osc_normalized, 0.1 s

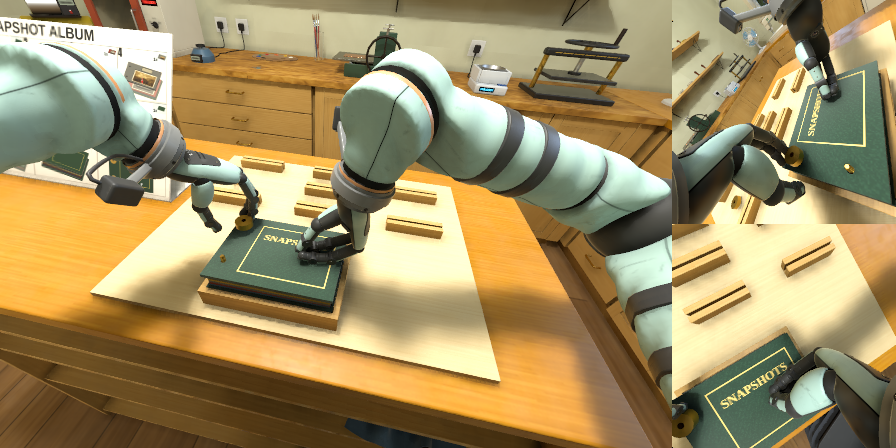R 492 -30 78, 12 78 -62, -9 -61 -79, 0, tips 13 33 104, 20 41 105, 5 37 104. L 562 73 82, 1 0 -100, -53 85 -1, 32, tips 12 -18 104, 19 -65 106, 5 -61 105. Base. Head -10 23. Camera 254 -15 335, 73 -16 -66, -17 -98 6

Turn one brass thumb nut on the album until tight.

[0.001, -0.004, 0.000, 0.000, 0.000, 0.000, 1.00, 0.000, 0.000, 0.000, 0.000, 0.000, 0.000, 0.000, 0.000, 0.000, -0.044, -0.024, -0.002, 0.000, 0.000, 0.000, 0.27, 0.000, 0.000, 0.000, 0.000, 0.006, -0.003, 0.000, 0.000, 0.000, 0.000, 0.000, 0.000, 0.000, 0.000]
